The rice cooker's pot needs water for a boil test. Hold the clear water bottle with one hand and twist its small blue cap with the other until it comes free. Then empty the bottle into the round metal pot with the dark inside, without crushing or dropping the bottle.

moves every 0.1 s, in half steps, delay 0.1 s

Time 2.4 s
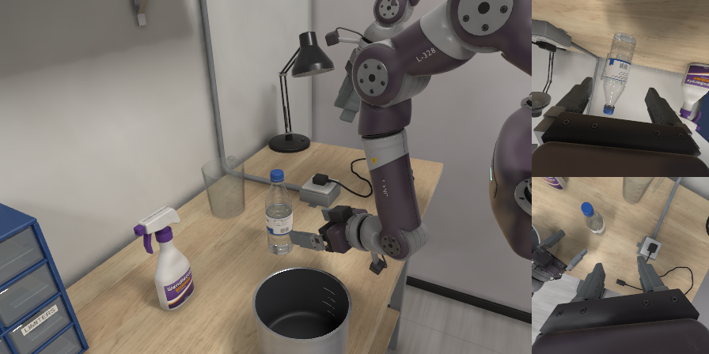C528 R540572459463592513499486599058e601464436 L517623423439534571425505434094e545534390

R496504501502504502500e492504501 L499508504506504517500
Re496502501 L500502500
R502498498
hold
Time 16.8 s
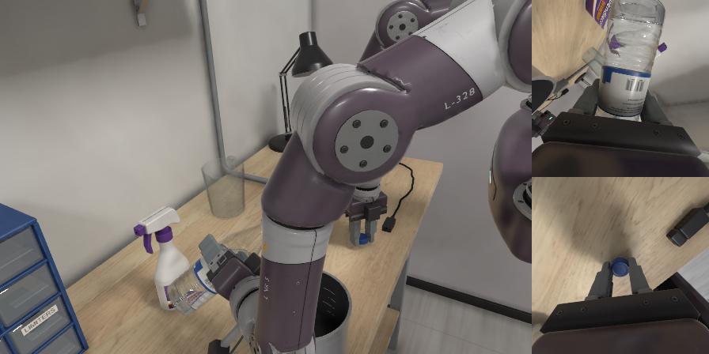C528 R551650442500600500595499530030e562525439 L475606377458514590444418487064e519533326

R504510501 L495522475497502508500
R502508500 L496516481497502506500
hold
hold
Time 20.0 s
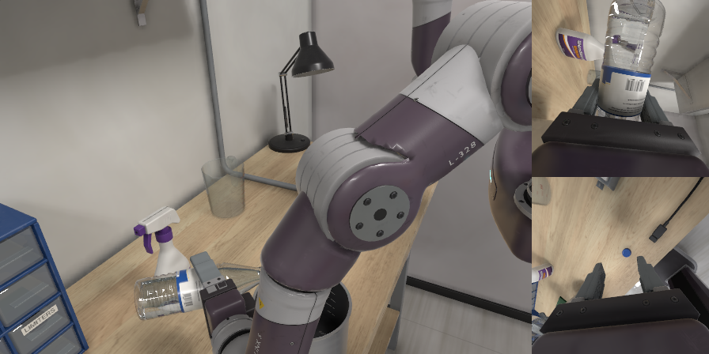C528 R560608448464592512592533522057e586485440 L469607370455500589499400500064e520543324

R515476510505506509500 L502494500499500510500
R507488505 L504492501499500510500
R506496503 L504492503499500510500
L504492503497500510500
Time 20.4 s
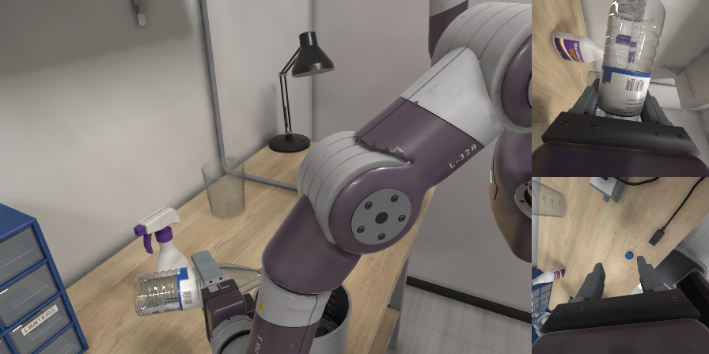C528 R563604450460590516591537520057e589483440 L469606370456498590505400501064e520543324

L506492501497500510500
L506492501499500510500
L506492501499500510500
L508492501499500508500
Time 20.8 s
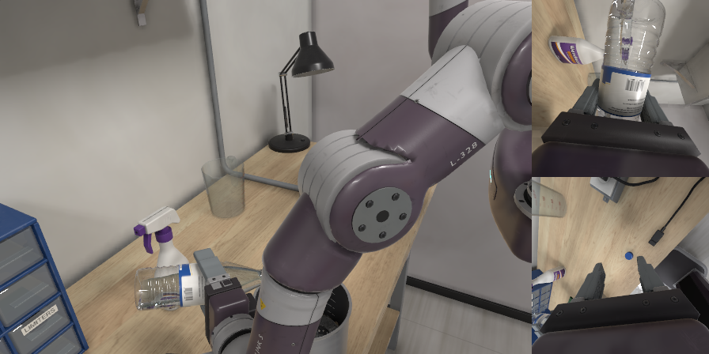C528 R563604450460590516591537520057e589483440 L470605370456497590513401502064e520543324

L508492501499500508500
L508492503499500510500
L508492503499500510500
L508492501499500508500
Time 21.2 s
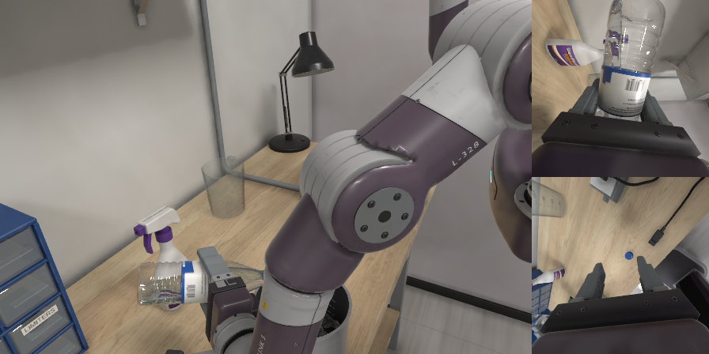C528 R563604450460590516591537520057e589483440 L471604371456495590519402504064e521543324

L506492501497500510500
L508492501497500510500
L510490503498500512500
L510490503498500512500
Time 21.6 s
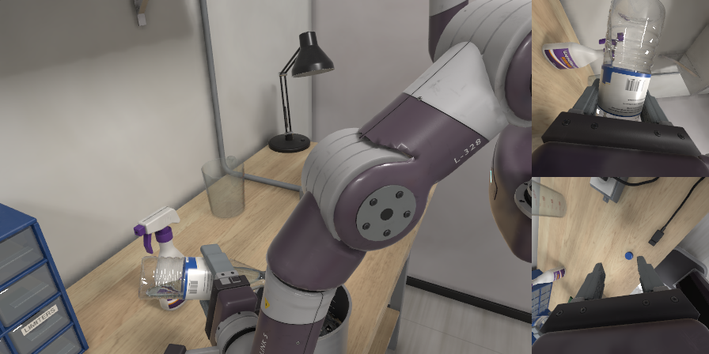C528 R563604450460590516591537520057e589483440 L472603371456493590526404506064e521543324

L510490501498500512500
L510490501498502512500
L510488501498502512500
L512488504498500512500
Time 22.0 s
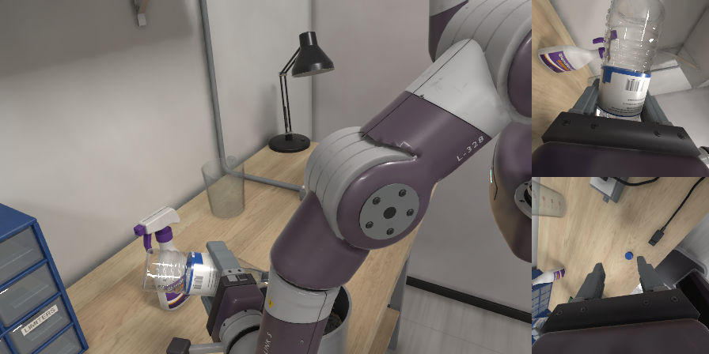C528 R563604450460590516591537520057e589483440 L473601371458491590535406507064e521542324

L512490504498500512500
L512492504499500510500
L512490502496500512500
L512490502496500512500
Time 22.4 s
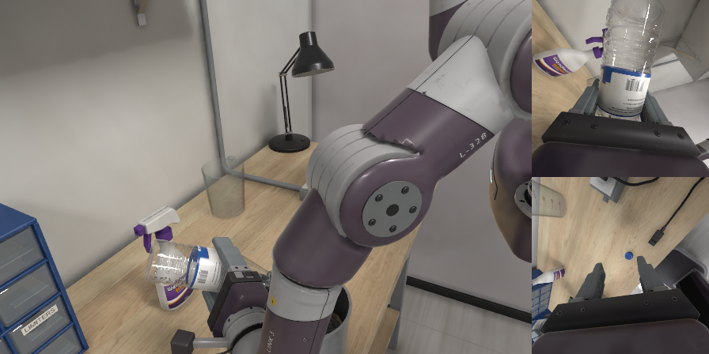C528 R563604450460590516591537520057e589483440 L475600372458489590542410508064e522542324

L512490502498500512500
L512490504498500512500
L510490503498500512500
L508494501
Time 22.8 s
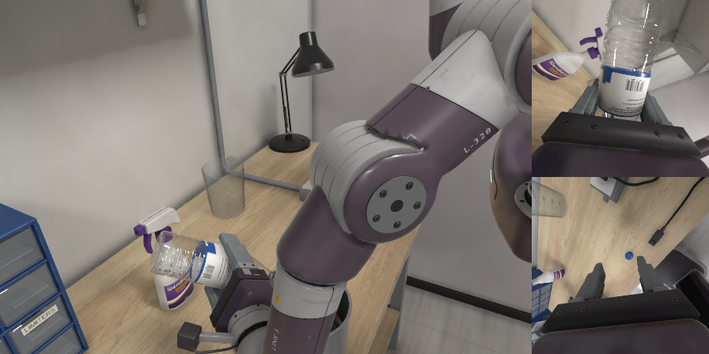C528 R563604450460590516591537520057e589483440 L476598372459487590549414510064e523541324

L506496501
hold
hold
hold
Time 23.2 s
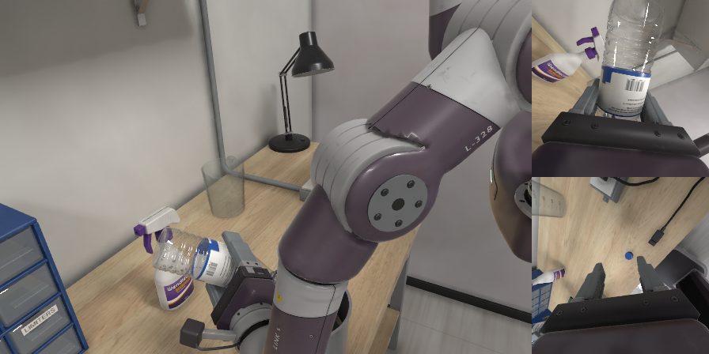C528 R563604450460590516591537520057e589483440 L477598372459486590552415510064e523541324

hold
hold
R504498503
hold
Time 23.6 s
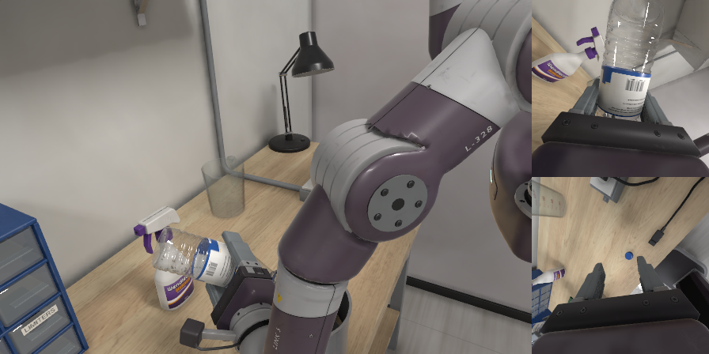C528 R563604450460590516591537520057e589483440 L477598372459486590552415510064e523541324

Re485502510
Re485502506
hold
R502500500
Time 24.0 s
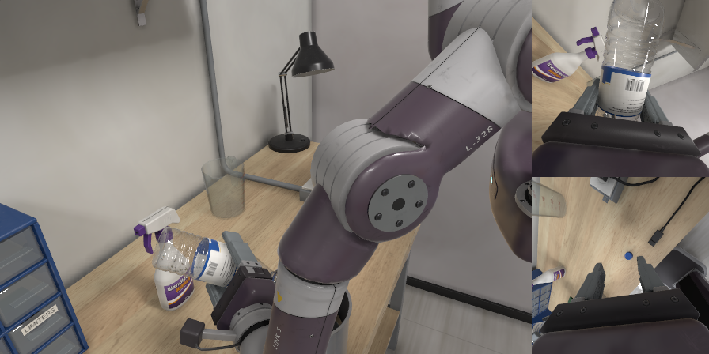C528 R563603450460590516591537520057e587483440 L477597372459486590552415510064e523541324

hold
hold
hold
hold
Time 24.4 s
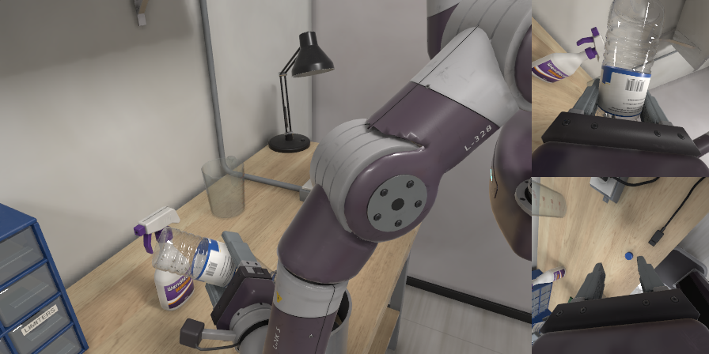C528 R563604450460590516591537520057e587483440 L477598372459486590552415510064e523541324

hold
hold
hold
hold
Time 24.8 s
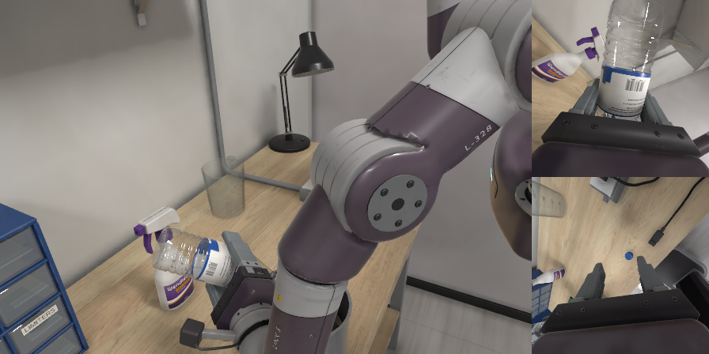C528 R563604450460590516591537520057e587483440 L477598372459486590552415510064e523541324

hold
hold
hold
hold
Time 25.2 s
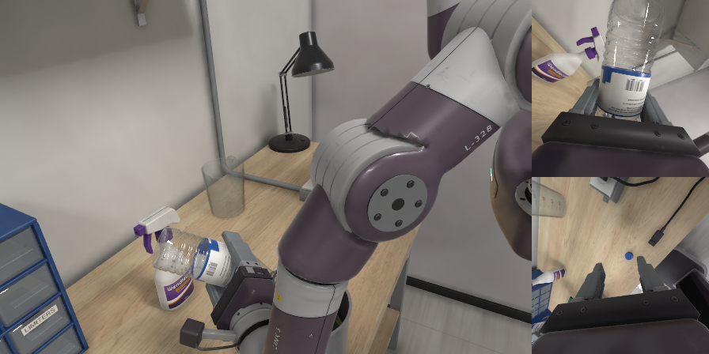C528 R563604450460590516591537520057e587483440 L477598372459486590552415510064e523541324

hold
hold
hold
hold
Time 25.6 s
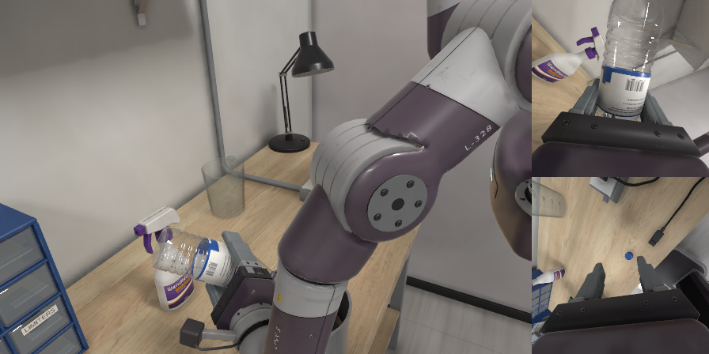C528 R563604450460590516591537520057e587483440 L477598372459486590552415510064e523541324

hold
hold
hold
hold
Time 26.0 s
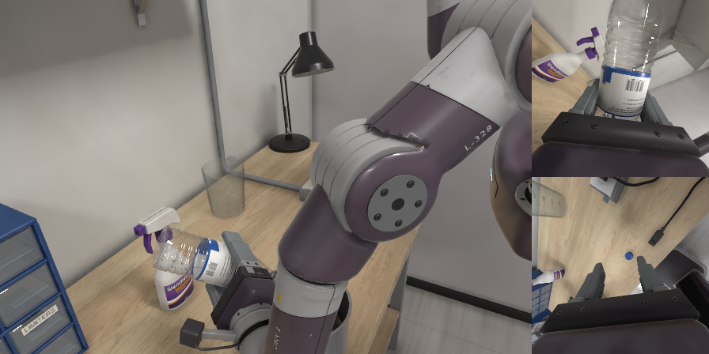C528 R563604450460590516591537520057e587483440 L477598372459486590552415510064e523541324

hold
hold
L494504499501500490500
L484510498503500476500
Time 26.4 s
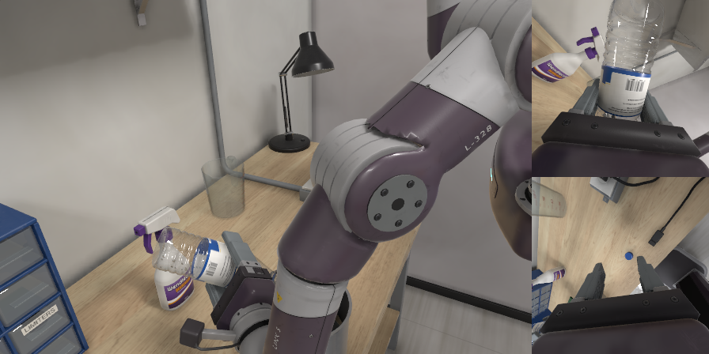C528 R563604450460590516591537520057e587483440 L477598372459486590552415510064e523541324

L476516495507500461500
L473518494509500449500
L474516495510500443500
L482508498510498443500
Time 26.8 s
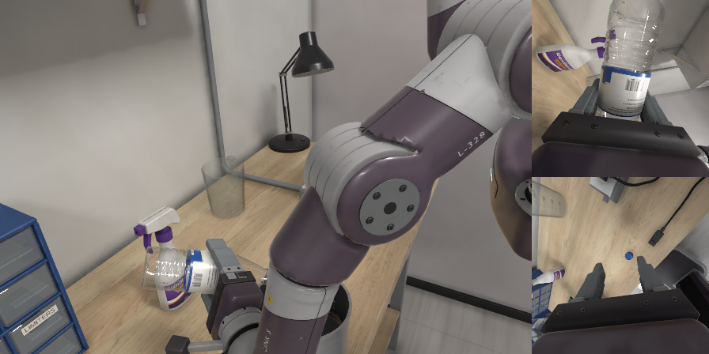C528 R563604450460590516591537520057e587483441 L471602371457494590521402504064e520541324

L490482501511496447500
L495450505514494453500
L498420518518492458500
L504402533520490458500
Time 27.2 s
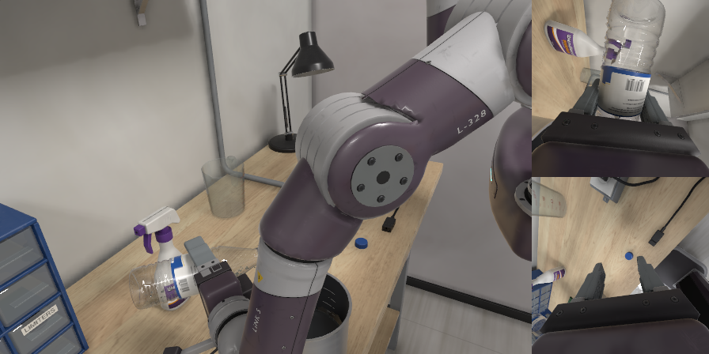C528 R563604450460590516591537520057e587483441 L468598371453502588486401495064e520532325

L511402552522490458500
L519412569522490458500
L527430586522488457500
L534446595522488457500
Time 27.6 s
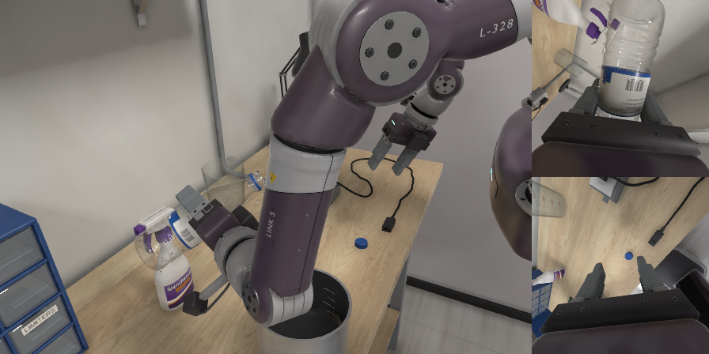C528 R563604450460590516591537520057e587483440 L470576383446506584453415476064e525506338

L539466600522488458500
L543484603521490460500
L545502603519490460500
L545516603519488460500
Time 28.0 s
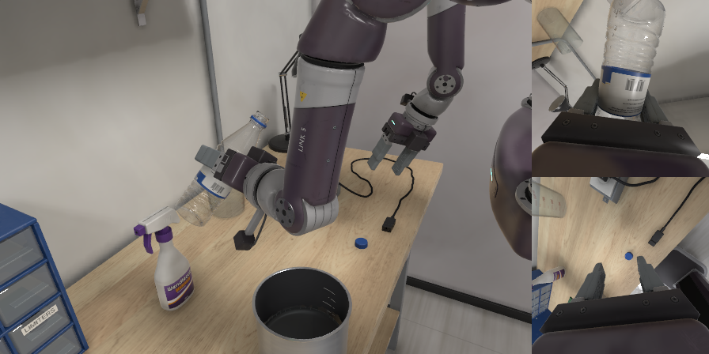C528 R563604450460590516591537520057e587483440 L478571406441511580433439458064e532498357

L545530599517488462500
L544544595517490462500
L541556586517490464500
L540568580517490464500
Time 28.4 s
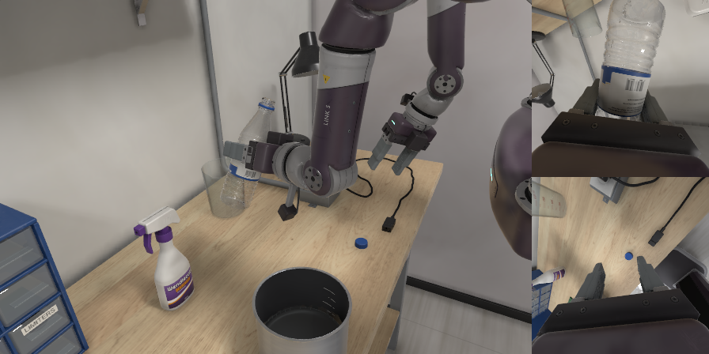C528 R563604450460590516591537520057e587483440 L487579427438518576423468445064e538503375

L535580571517490464500
L530590563516490468500
L526598550511494475500
L523602539506496485500
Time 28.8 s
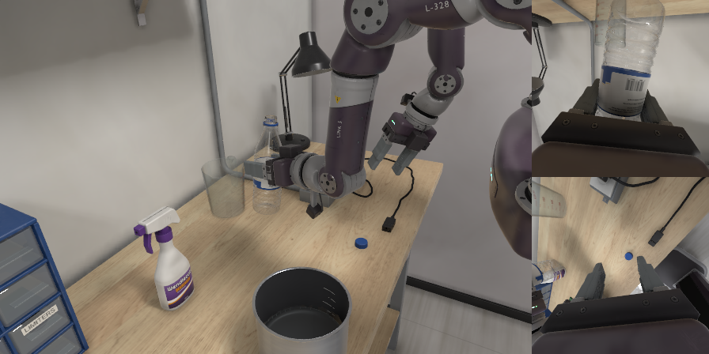C528 R563604450460590516591537520057e587483440 L493595441437523574423492437064e541514387

L517596526503498492500
L512586516
L507572507
L504560503
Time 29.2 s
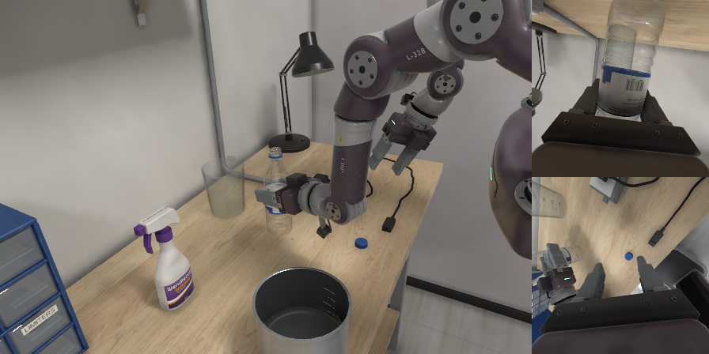C528 R563604451460590516591537520057e587483440 L497617449438525574424501435064e543537395

L502546498
L501534496
L501524496
L501516496
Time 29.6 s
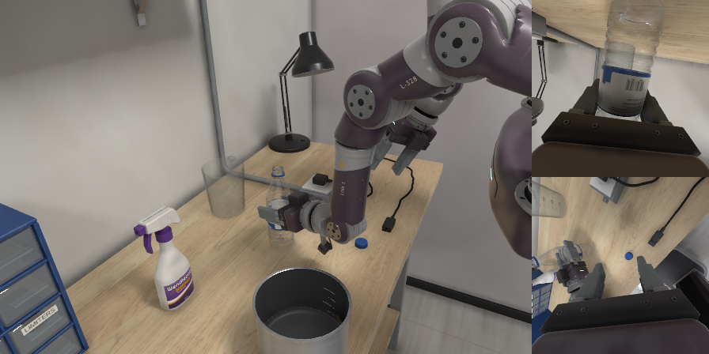C528 R563604450460590516591537520057e587483440 L497626449438525574424500435064e543544395

L500506498
hold
hold
hold
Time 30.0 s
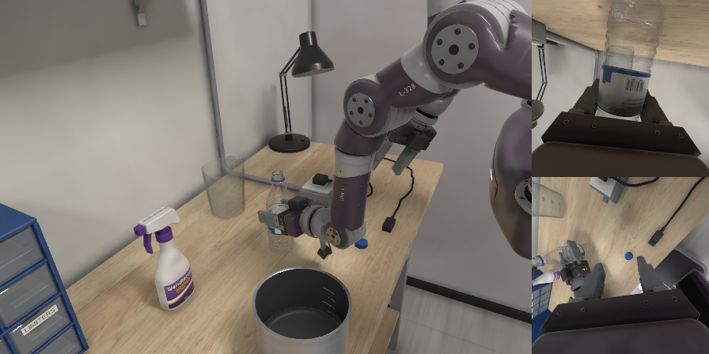C528 R563604450460590516591537520057e587483440 L497629449438526574424500436064e543547395

hold
L499500496
hold
L501500496
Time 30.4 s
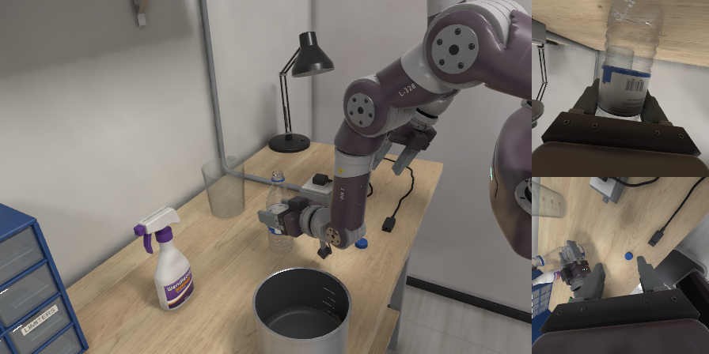C528 R563604450460590516591537520057e587483440 L497629449438526574424500436064e542547394

hold
hold
hold
hold
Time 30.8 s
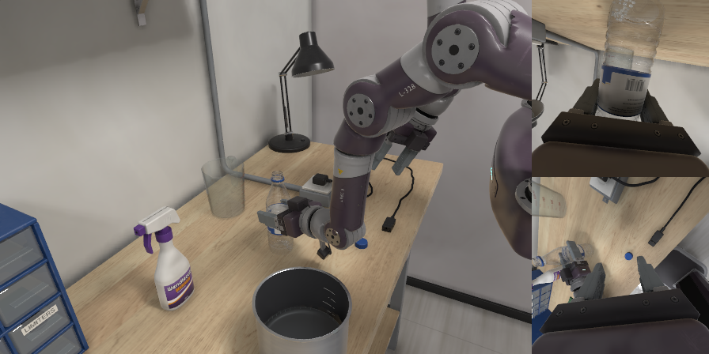C528 R563604450460590516591537520057e587483440 L497629449438526574424500436064e542547394

L500500498500500500530
hold
hold
hold
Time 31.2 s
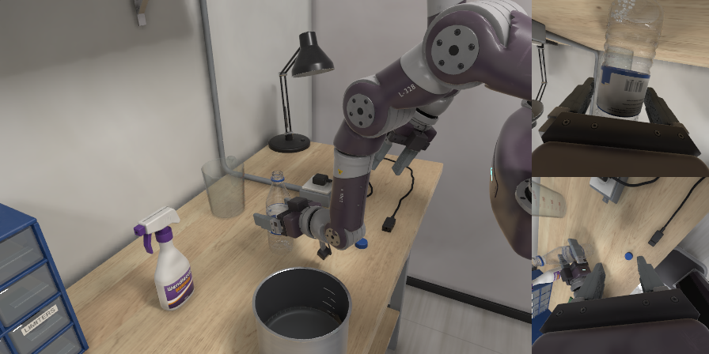C528 R563604450460590516591537520057e587483440 L497629449438526574424500436094e542547394

L505496495
L512496485
L522496475
L534494460
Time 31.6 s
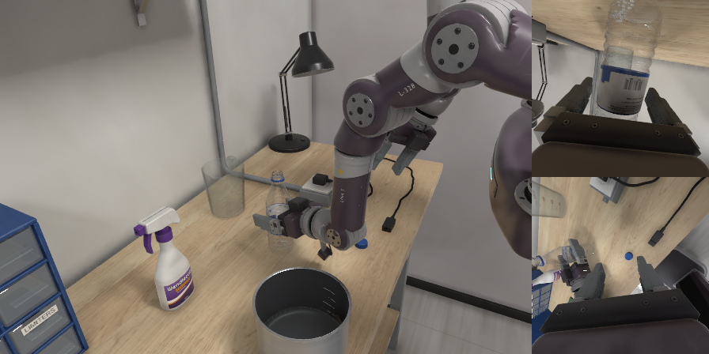C528 R563604450460590516591537520057e587483440 L498629447438526574424500436094e542546394

L543488449
L546482446
L543476447
L541470449
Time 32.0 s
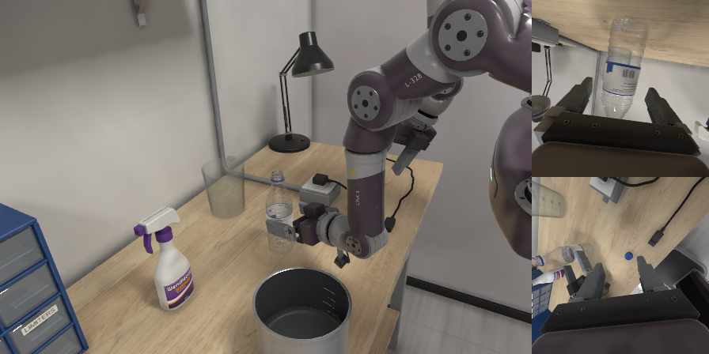C528 R563604450460590516591537520057e587483440 L506626437438526574424500436094e544543392

L538466455
L531466462
L524470469
L519478478
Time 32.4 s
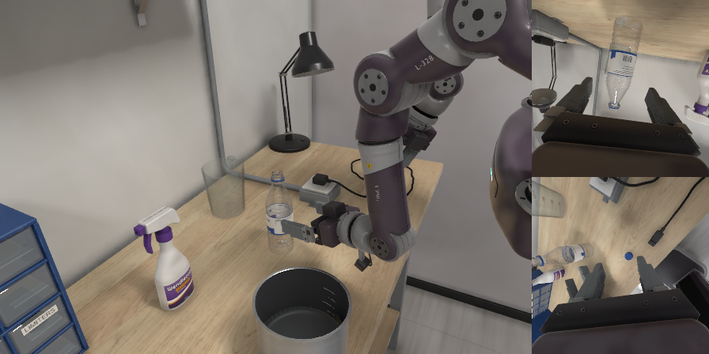C528 R563604450460590516591537520057e587483441 L515619427438526574424500436094e546535390

L512484485
hold
L502496498
hold
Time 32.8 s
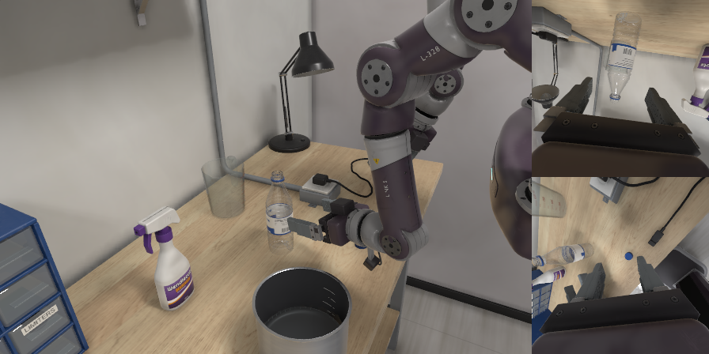C528 R563604450460590516591537520057e587483440 L517616424438526574424500436094e546534390

hold
hold
hold
hold
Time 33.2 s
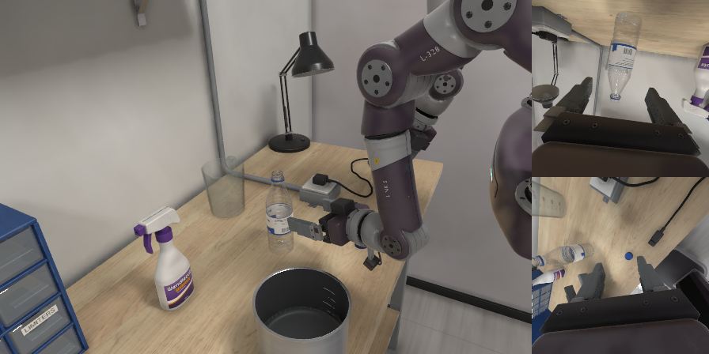C528 R563604450460590516591537520057e587483440 L517616425438526574424500436094e546534390

hold
hold
hold
hold
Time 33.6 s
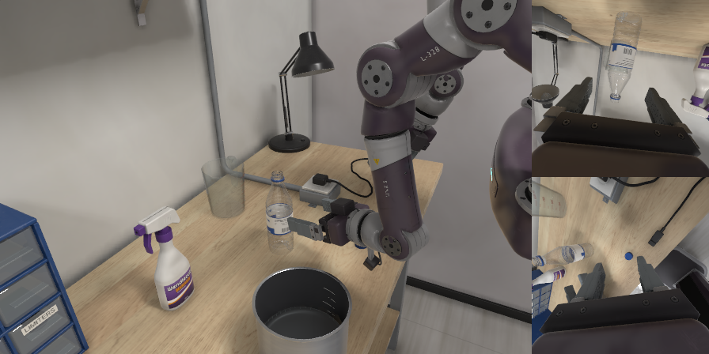C528 R563604450460590516591537520057e587483440 L517616425438526574424500436094e546534390

hold
hold
hold
hold
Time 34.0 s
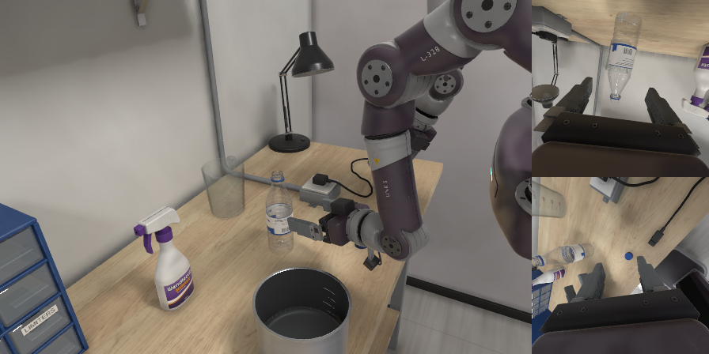C528 R563604450460590516591537520057e587483440 L517616425438526574424500436094e546534390

hold
hold
hold
hold
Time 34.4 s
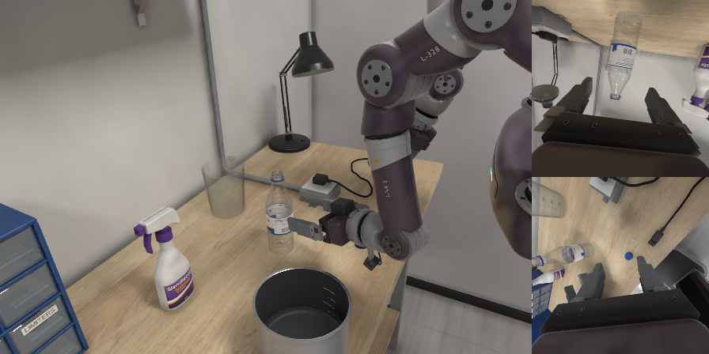C528 R563604450460590516591537520057e587483440 L517616425438526574424500436094e546534390

done
